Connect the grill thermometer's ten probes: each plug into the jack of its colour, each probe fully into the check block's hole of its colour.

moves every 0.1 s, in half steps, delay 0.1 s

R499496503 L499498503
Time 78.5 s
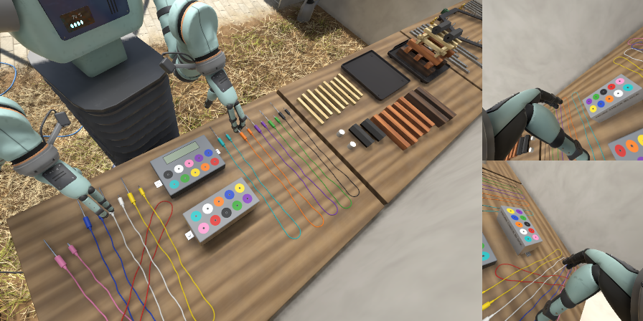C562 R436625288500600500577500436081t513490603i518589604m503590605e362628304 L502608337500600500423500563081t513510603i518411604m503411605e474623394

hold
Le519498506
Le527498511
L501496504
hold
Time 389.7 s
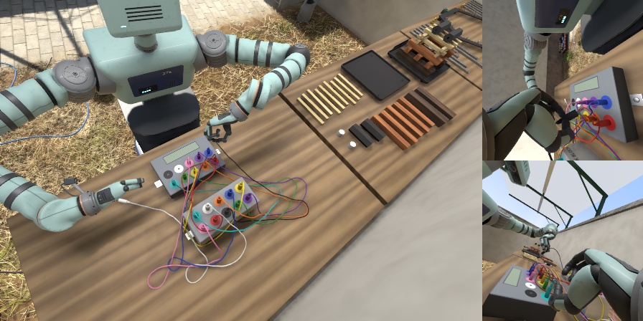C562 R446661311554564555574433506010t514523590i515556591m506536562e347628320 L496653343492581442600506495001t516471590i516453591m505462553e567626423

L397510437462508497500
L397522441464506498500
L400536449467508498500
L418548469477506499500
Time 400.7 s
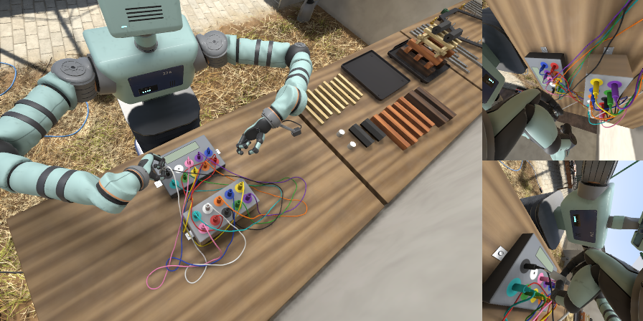C562 R466657323562576520476493597001t515529589i516547591m506538553e376625308 L520636327463510408564431467011t514477590i514444592m505463562e568627429

R525542551505490453500
R508560540505494468500
R500550524503496483500
R498532511t502512495i502488493
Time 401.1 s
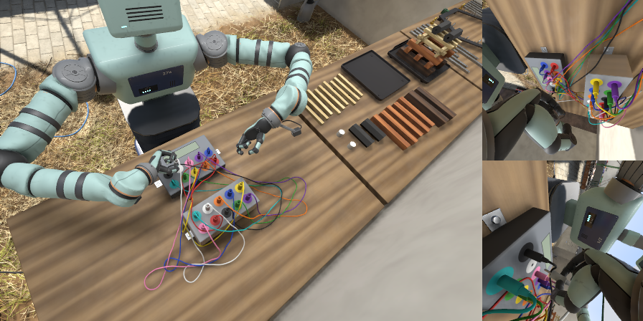C562 R472666332580553527469499595001t515529589i516547591m506538552e374637307 L520636327463510408564431467011t514477590i514444592m505463562e568627429

R498518504t502507497i502492495m500500499
R499510503t502506498i501493496
hold
Rt500508497i500491496m500500501
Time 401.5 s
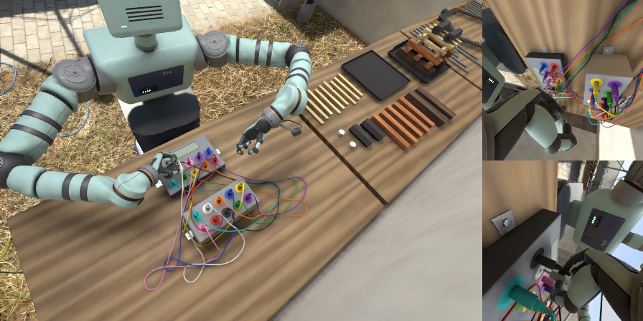C562 R472670333580552528468499595002t516528590i517547591m506538552e373641308 L520636327463509408564431467011t514477590i514444592m505463562e568627429

hold
hold
hold
hold
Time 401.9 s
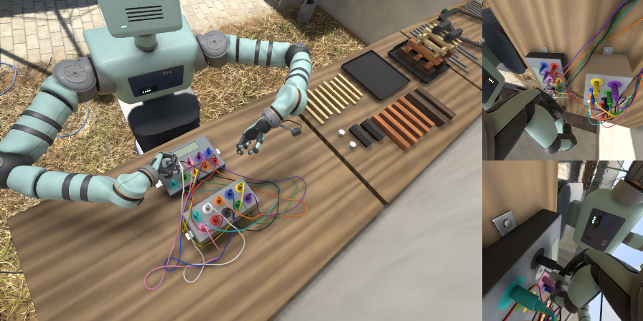C562 R472670333580553528468499595002t516528590i516547592m506538553e373641308 L520636327463509408564431467011t514477590i514444592m505463562e568627429

R498498501498500497500
R498498501496500493500
R498496504497500492500
R498496504498500489500
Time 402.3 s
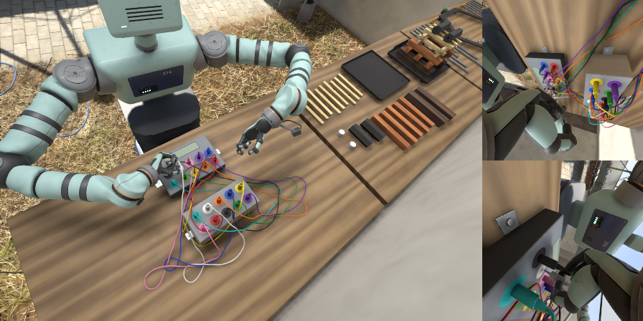C562 R472670333582551527468501595002t515528590i516547592m506538553e373641308 L520636327463509408564431467011t514477590i514444592m505463562e568627429

R499498503498500489500
R499498503496500491500
hold
R499498503
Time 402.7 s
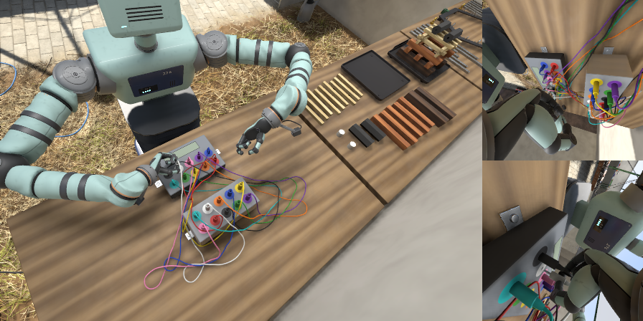C562 R472670333585545526468506595002t515528590i516547592m506538553e371642308 L520636327463510408564431467011t514477590i514444592m505463562e568627429

R499502503499500498500
R499504503
R498504501
R498506501
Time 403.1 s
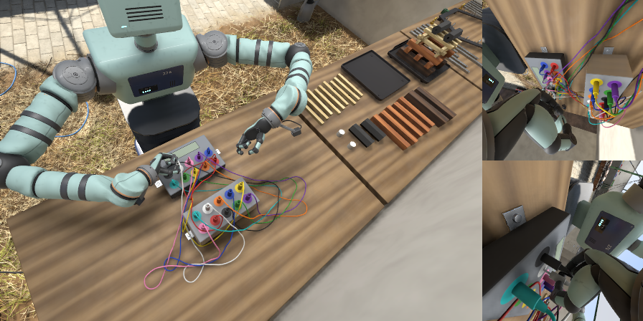C562 R472671333586545525469507595002t515528590i516547592m506538553e371643308 L520636327463510408564431467011t514477590i514444592m505463562e568627429

R499504503
Rt501511495i502490494
Rt501513494i502488493
Rt501511495i502490494
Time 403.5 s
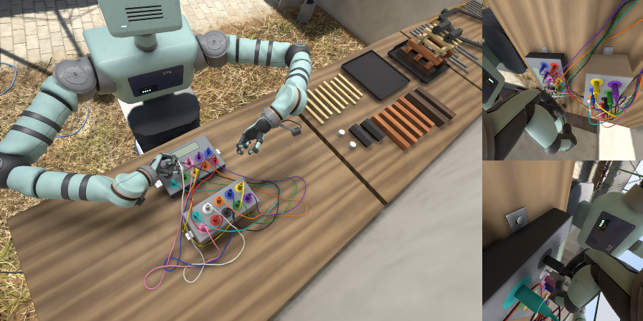C562 R472672333586545525468507595002t515528590i515547592m506538553e371643308 L520636327463509408564431467011t514477590i514444592m505463562e568627429

Rt501513494i503488493
R500500500t502518490i503483488
R499502498t503522486i505479484
R499504498t502520487i504481486
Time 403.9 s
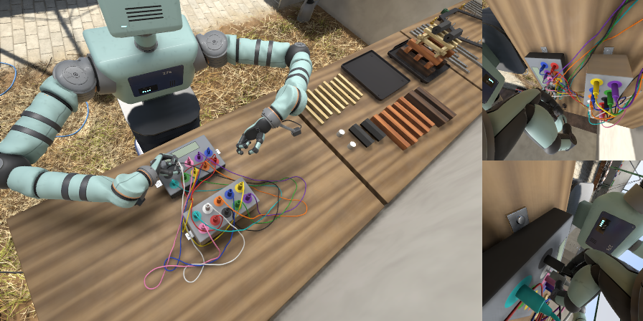C562 R472672333586545526468507595001t515529590i515547592m506538553e371643308 L520636327463509408564431467011t514477590i514444592m505463562e568627429

R499504498t503522486i505479484
R501506497t503523484i506478482
R499510496
R498512497500500500500
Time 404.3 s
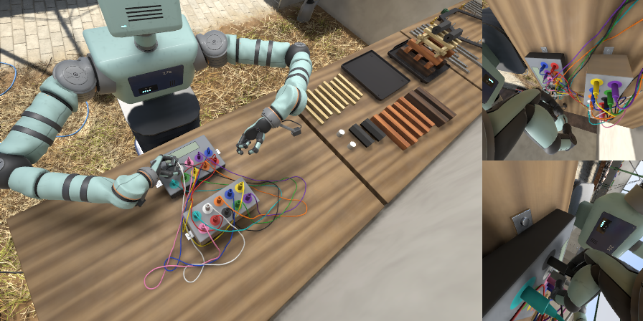C562 R472673333586545526468506595000t516530590i515547592m506538553e371644308 L520636327463509408564430467011t514477590i514444592m505463562e568627429

R499512498
R499516496
R499518496
R499514496
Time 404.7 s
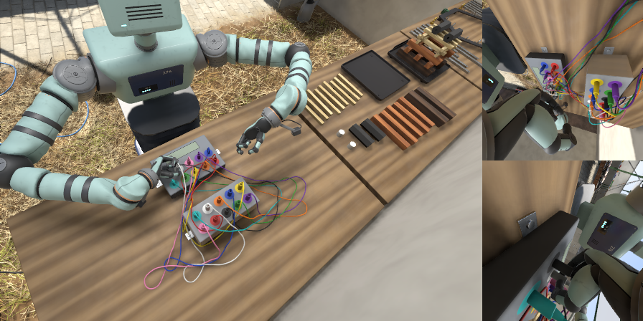C562 R472675333586545526468506595000t515531589i515548592m506538553e372645308 L520636327463509408564430467011t514477590i514444592m505463562e568627429

hold
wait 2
R499512496
R499514496
hold
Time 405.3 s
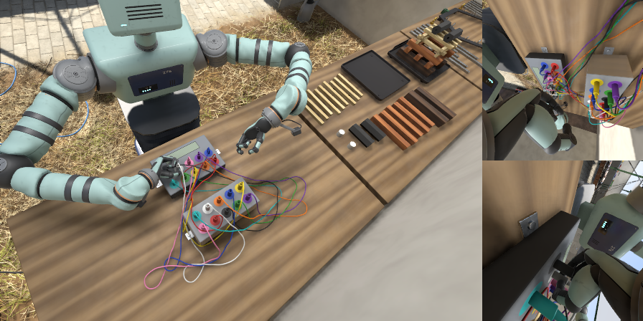C562 R472675333586545526468506595000t513531589i515548592m506538553e372645308 L520636327463509408564430467011t514477590i514444592m505463562e568627429

R499516496
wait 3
R498514497
R498516497
hold
R499518496
hold
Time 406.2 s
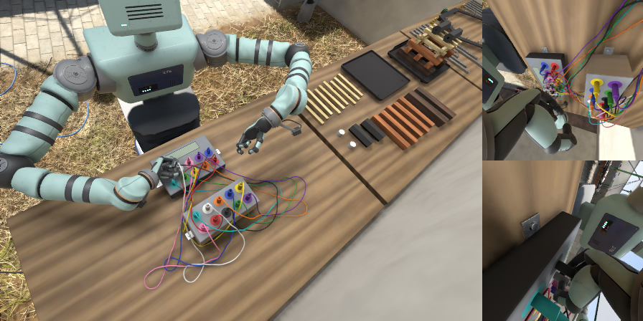C562 R472676333585545526468506595000t512531589i515548592m506538553e372646308 L520636327463509408564430467011t514477590i514444592m505463562e568627429

hold
hold
R499506498t506520488i505478483
R498500501500500500500t505510495i503488492m500499504
R498500501t503497501i500502498m500498507
